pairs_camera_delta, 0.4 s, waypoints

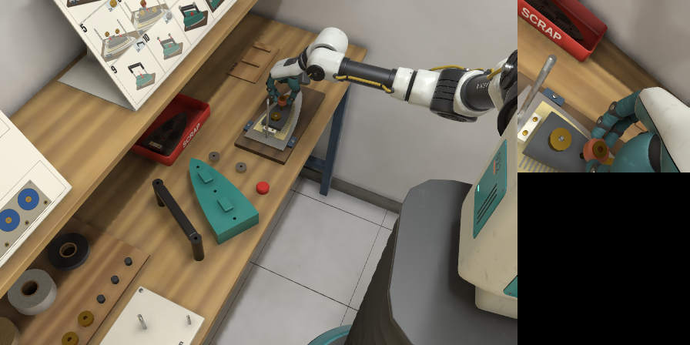R 64 -200 1344, -1 61 79, -89 -36 27, 20, tips 15 29 124, 24 64 125, 6 63 124, -10 43 56, -22 42 51. Base. Camera 1035, 1 -61 -79

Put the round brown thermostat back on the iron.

position x=-1 y=+16 z=+21 grip=-15 thumb thumb_x=+1 thumb_y=+11 thumb_z=-3 index index_x=-1 index_y=-8 index_z=-2 middle middle_x=+0 middle_y=-4 middle_z=-2 ring ring_x=+0 ring_y=+0 ring_z=+0 little little_x=+1 little_y=-1 little_z=+1 | base forward=+0 left=+0 turn_left=+0.0
